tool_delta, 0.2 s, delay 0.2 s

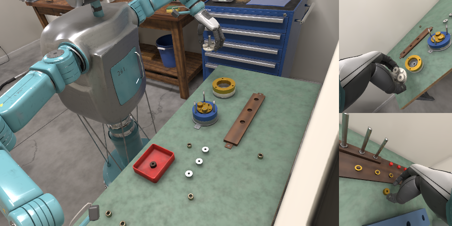R -234 565 92, -1 100 0, 36 1 -93, 17, tips 15 24 125, 15 69 126, 6 44 74. L 105 438 896, 0 100 -1, -79 1 61, 48, tips 15 -14 124, 24 -77 125, 7 -78 125. Base. Camera 606, -9 65 75, 99 14 0

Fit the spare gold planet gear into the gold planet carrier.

R504498520499500500501t500500500i500500500m500500500 L500500499500500500485t502481497i499508499m500510498 B500500500
